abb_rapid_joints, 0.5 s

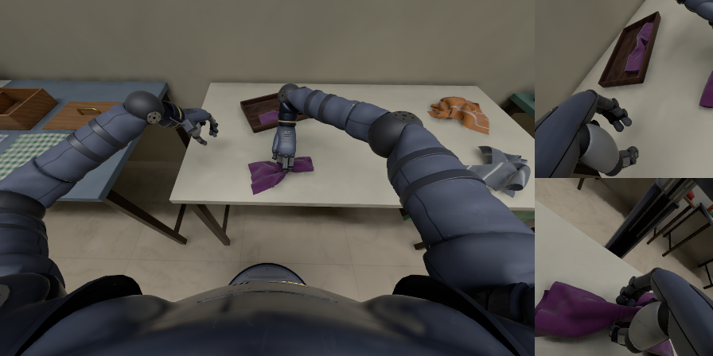R joints 79 10 -94 52 113 -103 -131, 522 -73 880, 0 0 -100, -99 10 0, 30, tips 15 24 125, 23 69 125, 7 69 125, -10 40 66, -21 39 59. L joints 54 54 -54 109 60 -61 19, 566 202 963, 7 -5 -100, -87 49 -9, 29, tips 15 -25 124, 23 -69 125, 6 -69 125, -10 -41 66, -21 -39 60. Torso joints 704. Base. Head 0 57. Camera 120 0 1402, 54 0 -84, 0 -100 0
T_ROB_R: MoveAbsJ [78.8,9.9,-94.2,52.3,112.8,-103.0,-130.6], vmax, fine, tool0;
T_ROB_R: g_MoveTo 30.0;
T_ROB_R: Set_thumb [15.1,24.1,124.6];
T_ROB_R: Set_index [23.5,69.1,125.1];
T_ROB_R: Set_middle [6.7,69.1,125.3];
T_ROB_R: Set_ring [-9.9,39.8,66.4];
T_ROB_R: Set_little [-21.0,39.3,59.3];
T_ROB_L: MoveAbsJ [54.2,54.0,-54.0,108.8,59.8,-61.4,19.0], vmax, fine, tool0;
T_ROB_L: g_MoveTo 29.3;
T_ROB_L: Set_thumb [15.0,-24.9,124.0];
T_ROB_L: Set_index [23.4,-69.2,125.1];
T_ROB_L: Set_middle [6.2,-69.1,125.2];
T_ROB_L: Set_ring [-9.8,-40.7,65.6];
T_ROB_L: Set_little [-21.4,-38.7,59.5];
Set_torso [704.0];
Set_base [0.0,0.0,0.0];
Set_head [0.0,57.3];

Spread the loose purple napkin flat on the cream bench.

T_ROB_R: MoveAbsJ [82.4,13.9,-91.6,57.1,117.3,-102.8,-120.5], vmax, fine, tool0;
T_ROB_R: g_MoveTo 16.6;
T_ROB_R: Set_thumb [15.1,30.5,124.6];
T_ROB_R: Set_index [23.5,59.1,125.1];
T_ROB_R: Set_middle [6.6,63.7,125.3];
T_ROB_R: Set_little [-21.5,39.4,58.6];
T_ROB_L: MoveAbsJ [54.1,54.0,-54.0,108.8,59.8,-61.4,19.0], vmax, fine, tool0;
T_ROB_L: Set_thumb [15.1,-25.1,124.0];
T_ROB_L: Set_index [23.4,-68.4,125.0];
T_ROB_L: Set_middle [6.3,-68.7,125.2];
T_ROB_L: Set_little [-21.0,-38.8,59.3];
Set_base [0.1,0.0,0.0];
